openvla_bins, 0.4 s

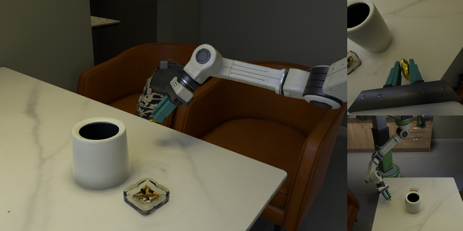R -47 -1 1018, -65 73 20, -21 -43 88, 24. Camera 544, 3 -90 -43

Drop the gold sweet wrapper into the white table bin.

94 105 74 127 143 137 55
